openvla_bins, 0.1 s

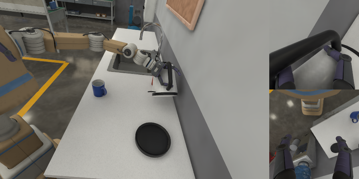R -380 -54 305, -10 76 64, 56 -49 67, 126, tips 0 -74 146, 0 74 147. L 229 -53 742, 83 55 3, -55 83 0, 63, tips 0 36 146, 0 -44 147. Camera 1527, 10 -76 -64

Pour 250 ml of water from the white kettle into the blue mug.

128 128 128 128 128 128 255 128 128 128 128 128 128 128 128 128 128 128 128 246 128 128 128 128 128 128
